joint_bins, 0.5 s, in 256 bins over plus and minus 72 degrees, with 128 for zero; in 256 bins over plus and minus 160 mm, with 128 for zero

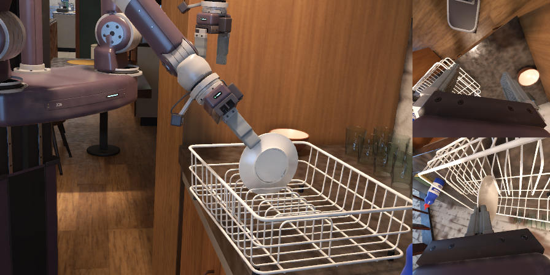R joints -29 7 70 61 -108 15 89, 563 33 191, 73 13 -67, -50 77 -39, 2. L joints 24 -3 3 131 0 49 -24, 293 293 302, 0 0 -100, 0 100 0, 94. Torso joints 856. Camera 994 -825 454, -51 82 -26, 84 54 6

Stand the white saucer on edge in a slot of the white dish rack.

129 135 145 107 118 128 138 0 128 128 128 128 128 128 128 255 128
